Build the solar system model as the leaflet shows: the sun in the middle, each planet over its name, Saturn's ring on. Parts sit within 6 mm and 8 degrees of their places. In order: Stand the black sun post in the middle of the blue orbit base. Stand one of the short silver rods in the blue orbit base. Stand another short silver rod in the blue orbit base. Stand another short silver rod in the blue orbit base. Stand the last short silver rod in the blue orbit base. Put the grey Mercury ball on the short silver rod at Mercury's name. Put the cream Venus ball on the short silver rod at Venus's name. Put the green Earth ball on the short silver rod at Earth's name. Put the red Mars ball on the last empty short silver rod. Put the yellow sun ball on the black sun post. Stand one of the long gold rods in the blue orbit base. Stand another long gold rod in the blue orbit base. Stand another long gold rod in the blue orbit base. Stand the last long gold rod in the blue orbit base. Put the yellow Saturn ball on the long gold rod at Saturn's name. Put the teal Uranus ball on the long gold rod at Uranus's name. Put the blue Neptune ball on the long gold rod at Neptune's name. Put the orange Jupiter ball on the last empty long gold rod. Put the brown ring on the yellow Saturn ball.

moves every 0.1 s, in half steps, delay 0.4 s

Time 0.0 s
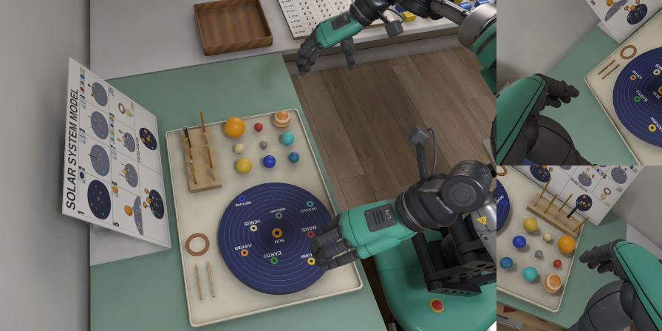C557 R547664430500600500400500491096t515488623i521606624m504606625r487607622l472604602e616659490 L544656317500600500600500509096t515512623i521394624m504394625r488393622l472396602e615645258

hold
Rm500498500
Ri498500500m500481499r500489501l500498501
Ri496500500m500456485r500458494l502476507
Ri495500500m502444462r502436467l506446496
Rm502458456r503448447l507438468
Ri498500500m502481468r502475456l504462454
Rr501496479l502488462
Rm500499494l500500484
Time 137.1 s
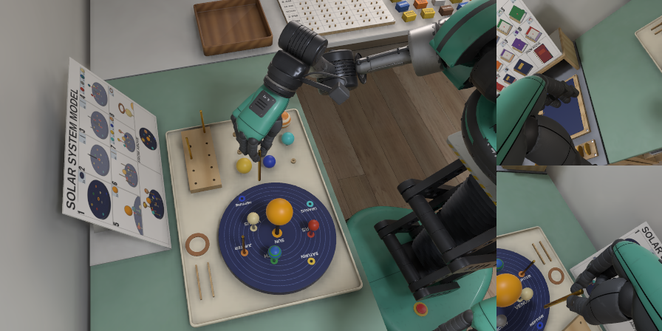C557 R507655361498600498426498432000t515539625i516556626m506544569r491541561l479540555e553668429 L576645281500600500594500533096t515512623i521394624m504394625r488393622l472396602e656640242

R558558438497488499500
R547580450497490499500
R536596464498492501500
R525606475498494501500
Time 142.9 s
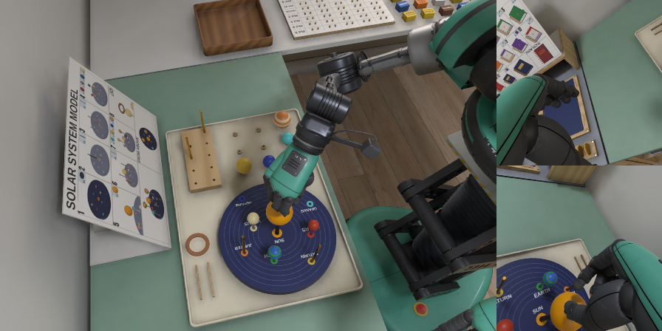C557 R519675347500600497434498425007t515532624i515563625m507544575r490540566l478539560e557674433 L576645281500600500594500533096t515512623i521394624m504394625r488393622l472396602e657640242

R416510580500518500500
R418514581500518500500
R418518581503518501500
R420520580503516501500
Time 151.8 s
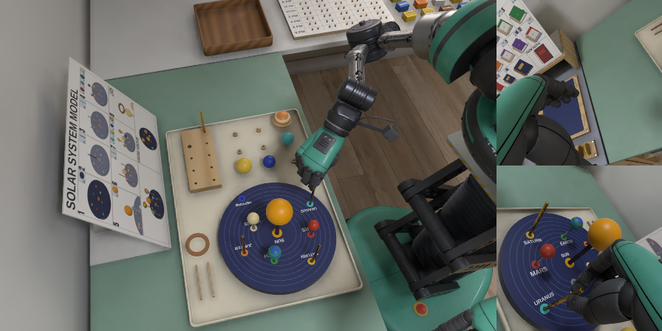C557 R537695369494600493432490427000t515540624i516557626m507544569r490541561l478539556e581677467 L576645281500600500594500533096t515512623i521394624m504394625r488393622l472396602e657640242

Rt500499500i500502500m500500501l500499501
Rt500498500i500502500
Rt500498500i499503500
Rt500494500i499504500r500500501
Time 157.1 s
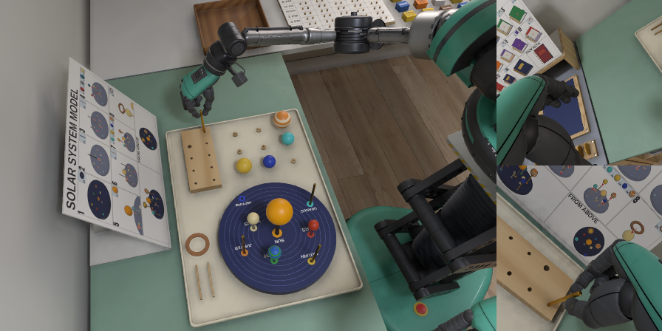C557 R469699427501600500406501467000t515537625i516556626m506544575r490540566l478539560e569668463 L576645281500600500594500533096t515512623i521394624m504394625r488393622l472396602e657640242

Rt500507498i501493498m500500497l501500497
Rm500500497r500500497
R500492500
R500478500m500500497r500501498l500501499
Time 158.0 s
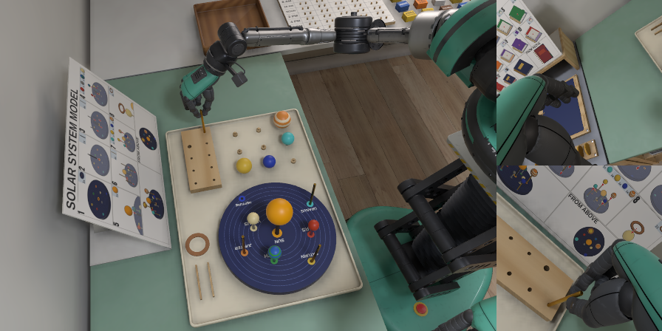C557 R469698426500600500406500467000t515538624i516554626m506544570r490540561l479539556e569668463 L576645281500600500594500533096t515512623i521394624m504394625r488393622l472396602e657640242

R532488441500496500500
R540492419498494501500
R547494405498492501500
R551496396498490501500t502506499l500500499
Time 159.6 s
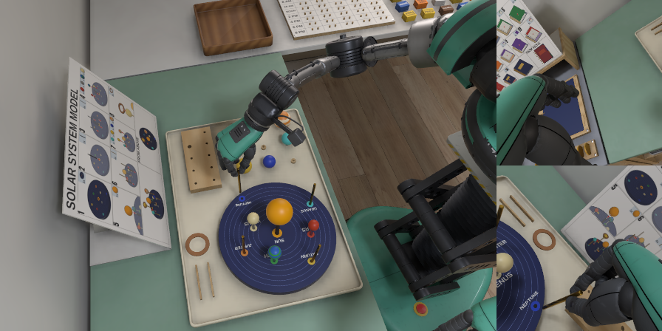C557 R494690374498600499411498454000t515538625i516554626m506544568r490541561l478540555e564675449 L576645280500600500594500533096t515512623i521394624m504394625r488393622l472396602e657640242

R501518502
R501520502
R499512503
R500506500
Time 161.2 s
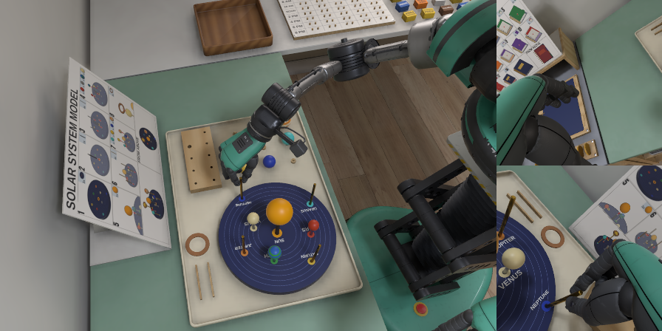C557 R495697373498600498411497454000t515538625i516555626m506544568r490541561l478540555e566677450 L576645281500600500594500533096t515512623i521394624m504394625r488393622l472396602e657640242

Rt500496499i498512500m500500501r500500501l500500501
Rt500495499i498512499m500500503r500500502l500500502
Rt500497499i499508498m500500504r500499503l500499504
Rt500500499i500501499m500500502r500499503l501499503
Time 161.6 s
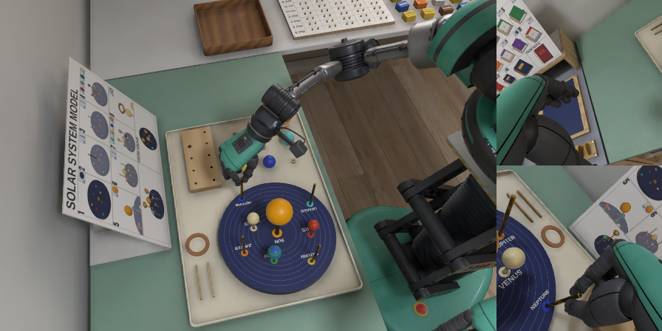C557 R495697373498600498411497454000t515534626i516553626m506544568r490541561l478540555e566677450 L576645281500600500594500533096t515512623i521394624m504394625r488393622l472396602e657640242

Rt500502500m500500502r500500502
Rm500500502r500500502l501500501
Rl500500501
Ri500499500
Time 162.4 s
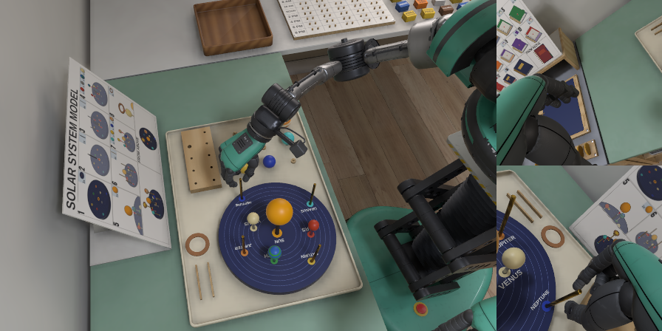C557 R495697373498600498411497454006t515532624i515562625m506544574r490540565l479539559e566677450 L576645281500600500594500533096t515512623i521394624m504394625r488393622l472396602e657640242

R502474499
R502466499
R500466500
R500474500
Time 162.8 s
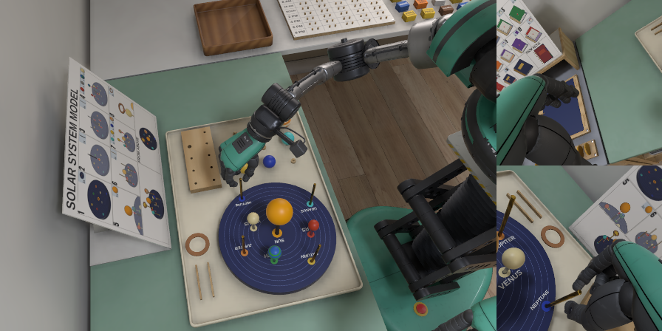C557 R495697373498600498411497454005t515532624i515561625m506543574r490540566l479539559e566677450 L576645281500600500594500533096t515512623i521394624m504394625r488393622l472396602e657640242

R500482500
hold
hold
hold
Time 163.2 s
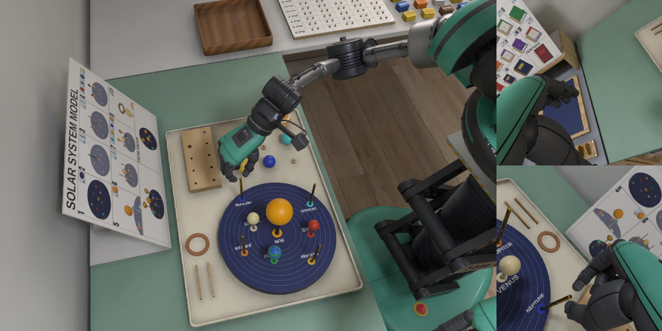C557 R495691373498600498411497454005t515532624i515561625m506543574r490540566l479539559e564676449 L576645281500600500594500533096t515512623i521394624m504394625r488393622l472396602e657640242

Rt500499501i500502501m500500501
Rt500490502i500513502m499501511
Rt500474502i503528502m498513533
Rt500463499i505532500m498541547
Rt500465496i504529497m500554538
Rt500478496i506519496m502549517
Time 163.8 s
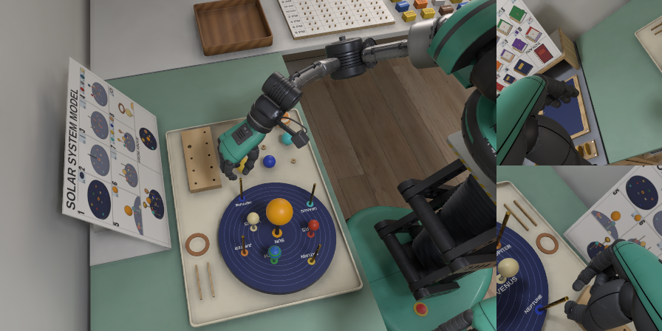C557 R495689373498600498411497454006t515532625i515562626m506543574r490540566l479539559e564675448 L576645281500600500594500533096t515512623i521394624m504394625r488393622l472396602e657640242

Rm502527503
Rm501512499
Ri501501500
Rm500502500
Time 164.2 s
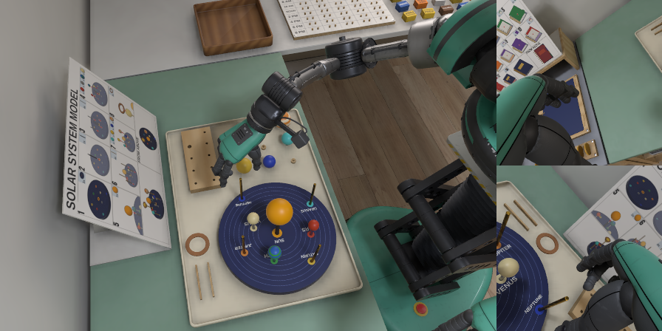C557 R495689373498600498411497454074t515498625i520595627m504578623r490540566l479539559e564675448 L576645281500600500594500533096t515512623i521394624m504394625r488393622l472396602e657640242

hold
hold
R500498507t500511501i500490501m500494500
R502498515t500516502i500485501m500488500
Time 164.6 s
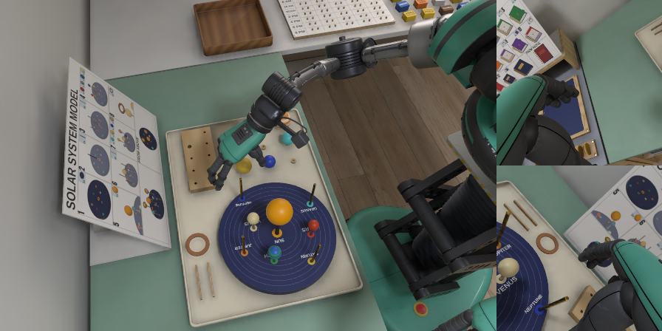C557 R495689373498600498411497454096t515488623i524606624m506606625r490540566l479539559e564675448 L576645281500600500594500533096t515512623i521394624m504394625r488393622l472396602e657640242

R501500525t500515501i500486501m500488500
R504508533t500512500i500488500m500488500
R503514543502502499500t500511500i500489500m500488500
R504522549501504497500t500505500i500496500m500488500
R503528555501504497500t500504500i500496500m500495500
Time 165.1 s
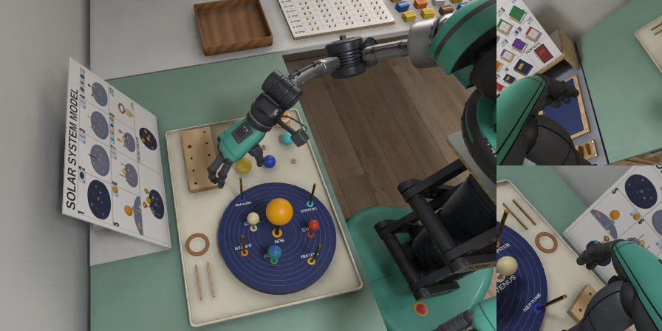C557 R495689374498600498411497454087t515497624i524596625m506601625r490540566l479539559e564675449 L576645281500600500594500533096t515512623i521394624m504394625r488393622l472396602e657640242

R503536559503504498500t500499500i500499500m501500500
R503538555t501509499i500494499m500497499r500500499l500500499
R504538545502502499500t500501500i500499500m500498500r499500500l501500500
R503534531t500509500i500496500m500495500r500500499
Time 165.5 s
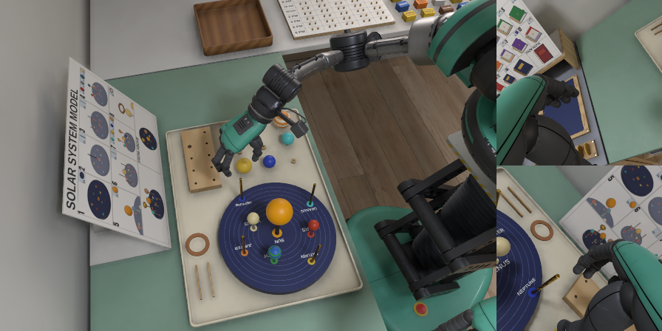C557 R495692382498600498411498455059t515510624i524583625m506585625r490540566l479539559e568675456 L576645281500600500594500533096t515512623i521394624m504394625r488393622l472396602e657640242

R502530522502502499500t500497500i500502500m500500501r500500501l500500501
R499524514
R500518507m500501500
R499510503t500498500
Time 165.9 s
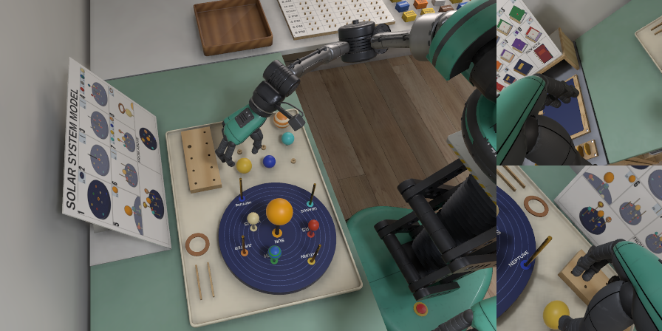C557 R496699393499600500410499456051t515515624i524579625m506582625r490540566l479539559e574674464 L576645281500600500594500533096t515512623i521394624m504394625r488393622l472396602e657640242

hold
Rr500500499
hold
hold
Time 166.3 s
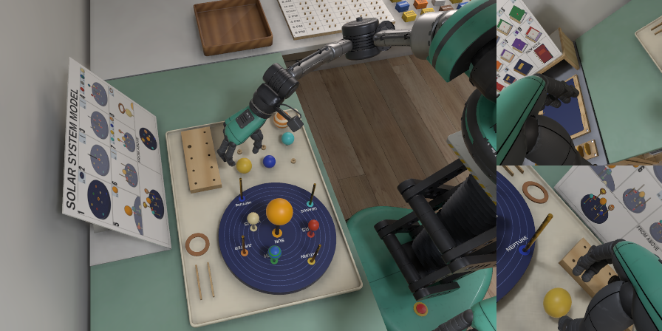C557 R496704396500600500410500457054t515513624i524581625m506581626r490540567l478539560e577674466 L576645281500600500594500533096t515512623i521394624m504394625r488393622l472396602e657640242

R502512499
R502528499
R502540499499500498500
R500538500t500503500i500497500m500497500
R500534500t500505500i500495500m500495500
R500528500t500505500m500495500
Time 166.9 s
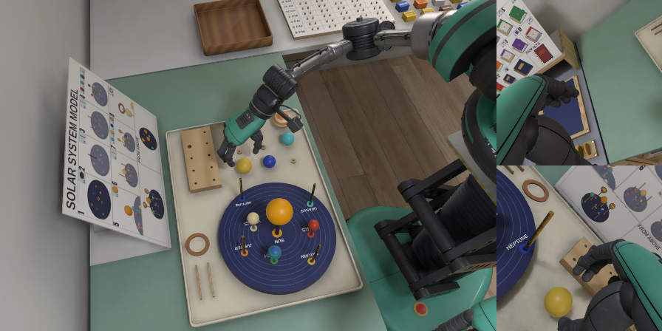C557 R496705396500600500410500457054t515512624i524581625m506581625r490540566l478539560e577674466 L576645281500600500594500533096t515512623i521394624m504394625r488393622l472396602e657640242

R500518500t500504500i500495500m500495500
Rt500504500i500496500m500495500
Rt500504500i500496500m500495500
Rt500504500i500496500m500495500
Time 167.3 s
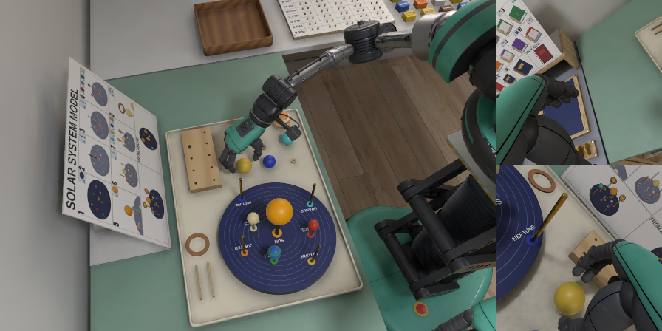C557 R496713396501600500410501457050t515514624i524579625m506579625r490540566l478539560e578677465 L576645281500600500594500533096t515512623i521394624m504394625r488393622l472396602e657640242

Rt500504500i500496500m500495500
Rt500499500i500496500m500500499
Rt500503499i499500500m500498499
R502496499t500507499i500499500m500497499r500501498l501500498
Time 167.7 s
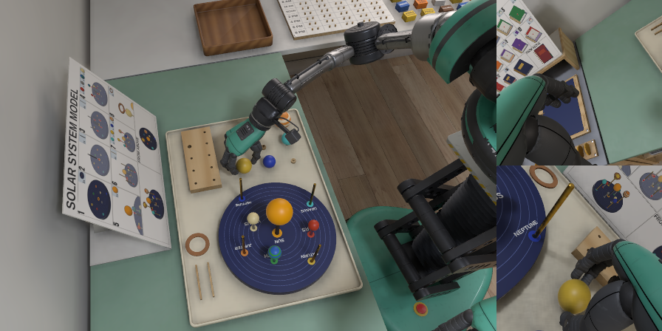C557 R496716396500600500410500457039t515519624i524573625m506572625r490540566l478539560e579677465 L576645281500600500594500533096t515512623i521394624m504394625r488393622l472396602e657640242

R502486499r500500497
R500476500r500500497l501500497
R500470500i500497499m500496499r500500497
R502462499r500500497l500500497
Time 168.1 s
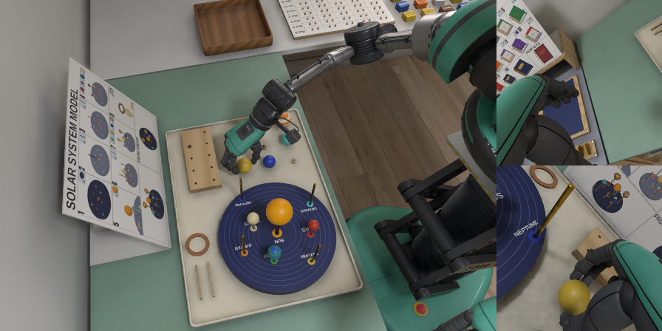C557 R496715396500600500410500457038t515519624i524571625m506571625r490540566l478539560e579677465 L576645281500600500594500533096t515512623i521394624m504394625r488393622l472396602e657640242

R504446495500498500500
R509428485500496500500
R517414471500492500500r500501498l500501499
R527408455500488500500e465480482
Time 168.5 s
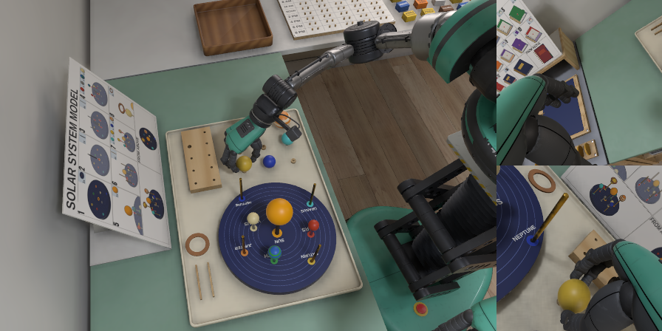C557 R497712396500600500410500457036t515520624i524572625m506571626r490540563l479539557e578676465 L576645281500600500594500533096t515512623i521394624m504394625r488393622l472396602e657640242

R534410441500486500500
R540418431499484498500
R546428422499482498500
R548438418499480498500
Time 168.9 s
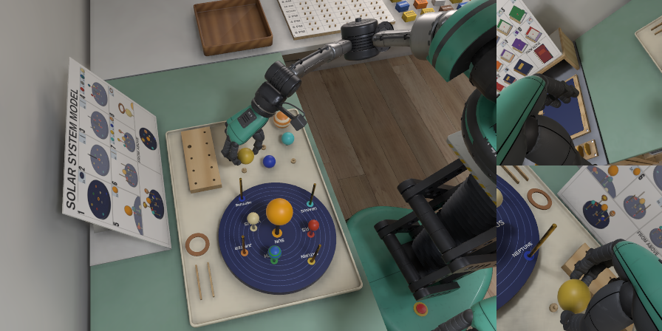C557 R498699393500600500411500455036t515520624i524571625m506571626r490540560l479539555e575674465 L576645281500600500594500533096t515512623i521394624m504394625r488393622l472396602e657640242

R552446414500478500500
R555454410500478500500
R557460406500478500500
R556470404499478498500
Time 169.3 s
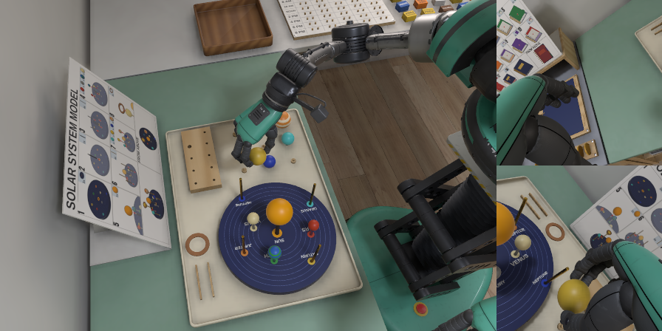C557 R506682380501600499416500446036t515520624i524571625m506571625r491541559l479540554e567671457 L576645281500600500594500533096t515512623i521394624m504394625r488393622l472396602e657640242

R558478403499478498500
R558488403499480498500
R558498403500480500500
R552512414500484500500
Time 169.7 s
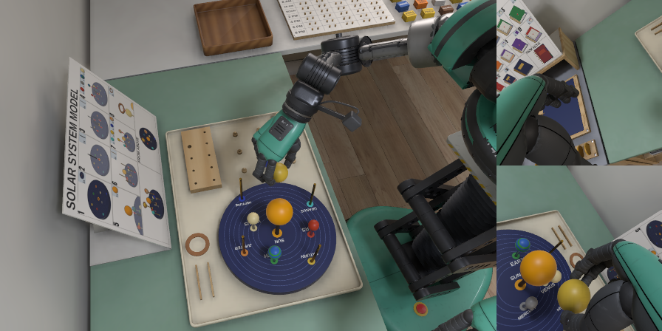C557 R516673362501600500425500434036t515520624i524571625m506571625r491541559l479540554e559671444 L576645281500600500594500533096t515512623i521394624m504394625r488393622l472396602e657640242

R543528429500488500500
R529536452497492499500
R516536473
R506524491
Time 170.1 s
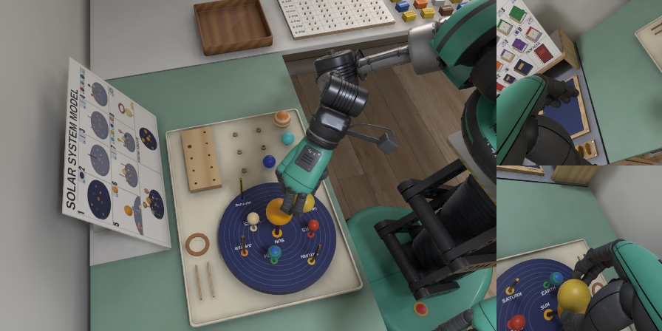C557 R528670342502600500436501423036t515520624i524571625m506571625r491541559l479540554e554670429 L576645281500600500594500533096t515512623i521394624m504394625r488393622l472396602e657640242

R502512499500500500500
hold
hold
hold
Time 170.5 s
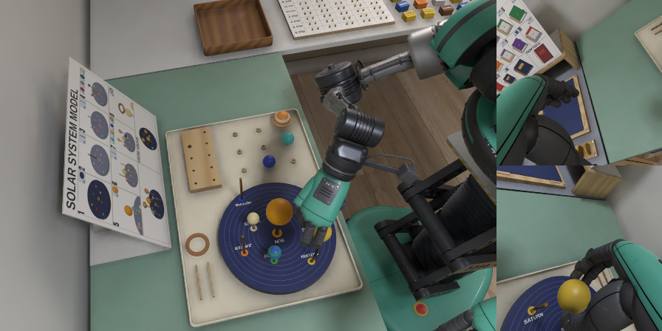C557 R534676331502600500441501419036t515520624i524571625m506571625r491541559l479540554e555673422 L576645280500600500594500533096t515512623i521394624m504394625r488393622l472396602e657640242

R504510500
R507522500
R510534501
R508536502
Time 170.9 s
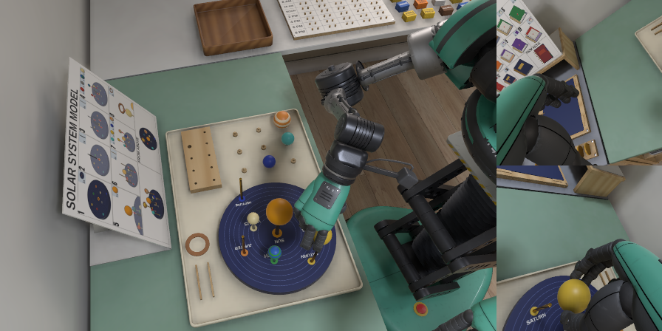C557 R534678330502600500441501419036t515520624i524571625m506571625r491541559l479540554e556674422 L576645281500600500594500533096t515512623i521394624m504394625r488393622l472396602e657640242

R506534501
R501526502
R500518500t501506499i499498500r499501500l500501499
R500512500
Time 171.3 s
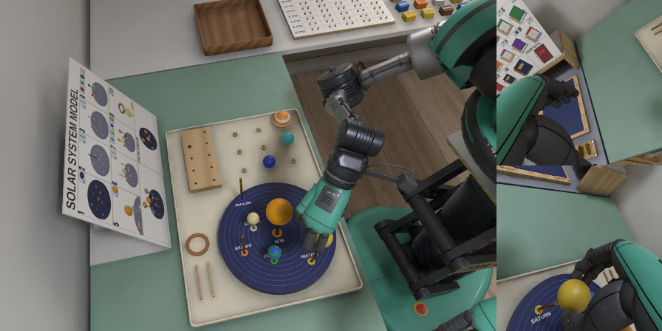C557 R536683331502600500441501419036t515520624i524571625m506571625r491541559l479540554e557675423 L576645281500600500594500533096t515512623i521394624m504394625r488393622l472396602e657640242

R500510500
R500508500
hold
hold
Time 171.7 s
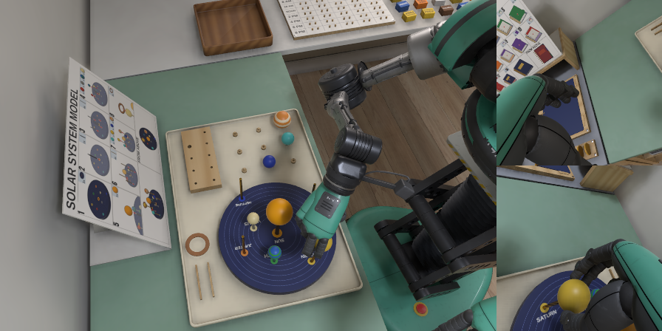C557 R536688331502600500441501419036t516520624i524572625m506571626r490541559l478541554e559678425 L576645281500600500594500533096t515512623i521394624m504394625r488393622l472396602e657640242

hold
R494502501
R488506500
R488508500
R496506500
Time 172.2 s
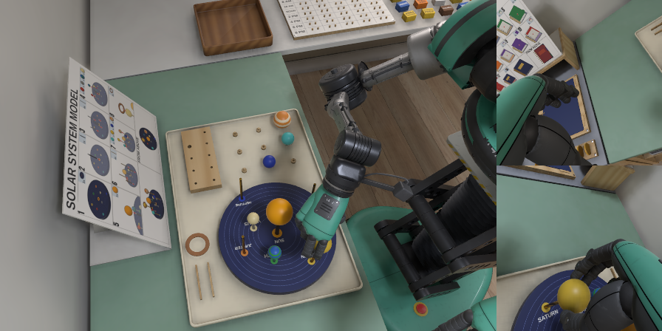C557 R536689331502600500441501419036t516520624i523572625m506571626r490542559l478541553e559679426 L576645281500600500594500533096t515512623i521394624m504394625r488393622l472396602e657640242

hold
R502502499t500504499m500497499
Rt500501500i500499500m500499500
R500500500t500499500i500501500m500501500
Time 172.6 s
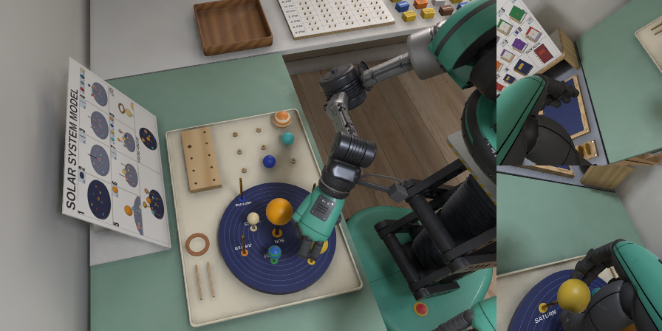C557 R534690331502600500441501419036t516520624i523572625m506571626r490542559l478541553e559679426 L576645281500600500594500533096t515512623i521394624m504394625r488393622l472396602e657640242

Rt500499500i500502500m500502500
Rt500498500i500503500m500503500
Rt500498500i500503500m500503500
Rt500495500i500506500m500507500r500500501l500500501
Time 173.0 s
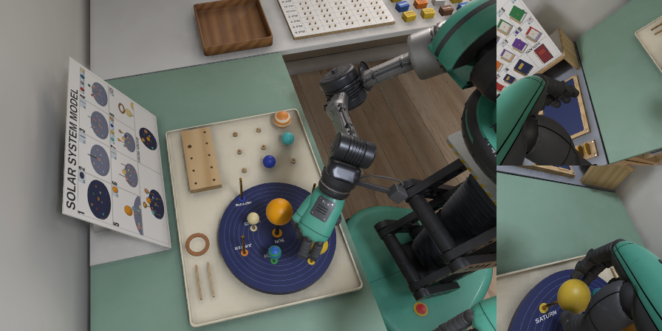C557 R534691330502600500441501419037t516519624i523572625m506571626r490542559l478541553e560679426 L576645281500600500594500533096t515512623i521394624m504394625r488393622l472396602e657640242

Rm500507500r500500502l501498503
Ri500504500l501499504
Rt499498500r500500502l501499504
Rr500500502l500499502
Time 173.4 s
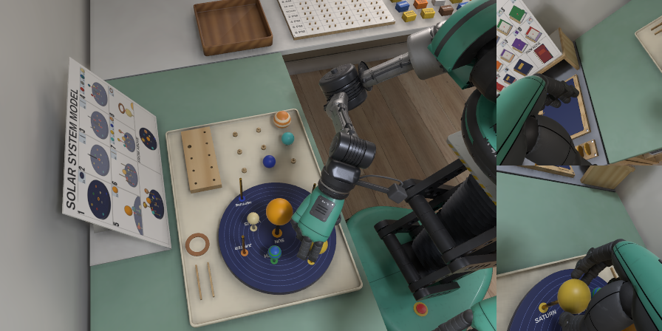C557 R534691331502600500441501419043t516517624i523575625m506574626r490542559l478541553e560679426 L576645281500600500594500533096t515512623i521394624m504394625r488393622l472396602e657640242

Rr500500502l500500502
Rr500500502
Rr500500502
hold
hold
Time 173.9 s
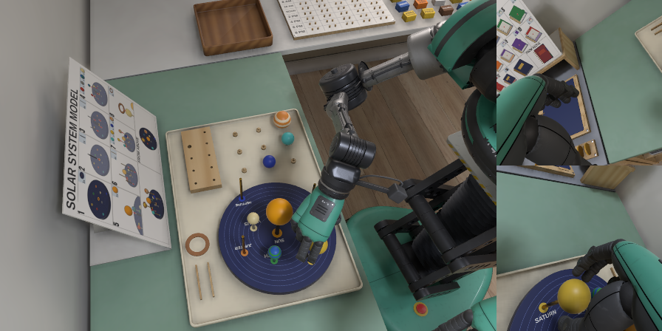C557 R534691331502600500441501419052t515513624i523580625m506581626r490542562l478539558e560679426 L576645281500600500594500533096t515512623i521394624m504394625r488393622l472396602e657640242

R500484500t500503500i500499500m500498500r500499502
R500468500t501511499i500495500m500494499r500499500l501500499
R501454502t500504500i500498500m500498500r500499501l501500500
R501452506t500499500
R498452523500502500500
R496460543500506500500i500501500
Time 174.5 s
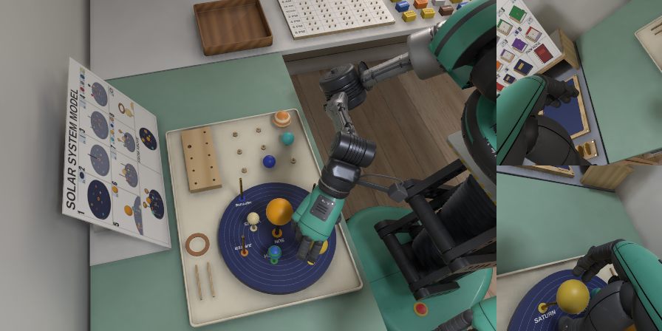C557 R534689331502600500441501420051t515514624i523579625m506580626r490541565l478540559e559679426 L576645281500600500594500533096t515512623i521394624m504394625r488393622l472396602e657640242

R493472572500510500500
R492484594500514500500e511494578
R489498608500516500500
R489508612502518499500
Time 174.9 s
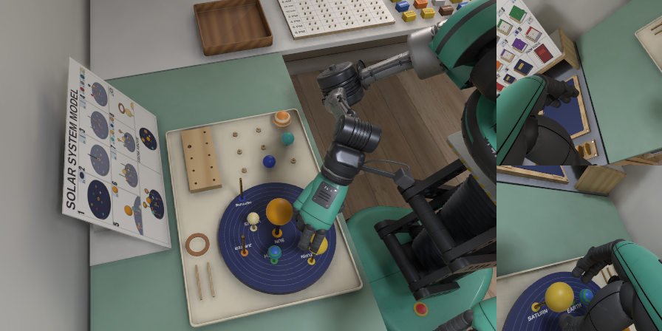C557 R534680333502600500440501420047t515516624i523578625m506578626r490540566l479540559e557675425 L576645280500600500594500533096t515512623i521394624m504394625r488393622l472396602e657640242

R490518614502520499500
R489520612502522499500
R489526612502522499500
R489530612502524499500
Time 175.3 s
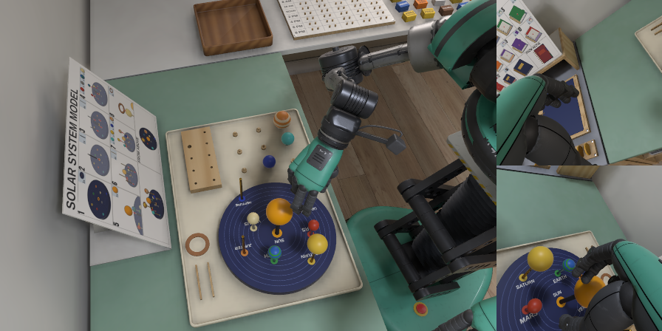C557 R532677352501600499432500426048t515515624i523578625m506578626r490540566l479540559e559674439 L576645281500600500595500533096t515512623i521394624m504394625r488393622l472396602e657640242

R489536612503524501500
R489536608501522502500
R491534592500518500500e574412590
R494530574502514499500e560428564
